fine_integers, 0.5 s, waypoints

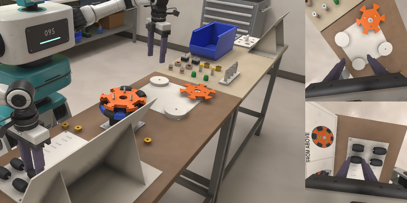R 403 -341 898, 0 0 -100, -100 6 0, 43. L 409 373 1052, 0 0 -100, 89 -46 0, 87. Base. Camera 1008 -764 1520, -41 78 -48, 87 49 6
40303,-34113,89751,-21490,22909,67,4277,40909,37283,105196,-26786,-16355,-22,8679,0,0,0

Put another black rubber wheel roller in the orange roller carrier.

44594,-20778,98848,-26890,16220,88,3379,40916,37297,105175,-26786,-16355,-22,8679,5,-5,-4
